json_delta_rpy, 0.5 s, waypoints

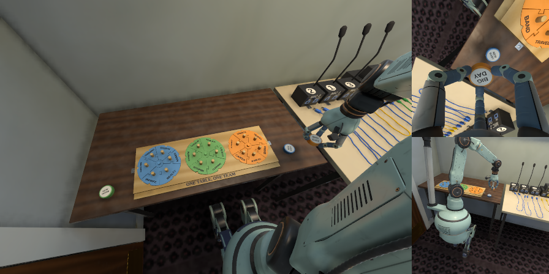R 255 -282 915, 1 0 -100, 99 12 1, 41, tips 0 -27 146, 24 17 146, -26 14 146. Base. Head -12 56. Camera 61 195 1358, 55 -12 -83, -21 -98 0

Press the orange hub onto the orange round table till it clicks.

{"arm": {"position": {"x": -1.3, "y": -0.1, "z": 0.2}, "rotation": {"roll": 0.0, "pitch": -0.1, "yaw": 0.0}, "grip": 0.19, "thumb": {"thumb_x": 0.0, "thumb_y": 26.0, "thumb_z": -13.0}, "index": {"index_x": -35.4, "index_y": -20.3, "index_z": -22.9}, "middle": {"middle_x": 38.0, "middle_y": -19.0, "middle_z": -25.0}}, "base": {"forward": 58.8, "left": 5.7, "turn_left": 0.0}}
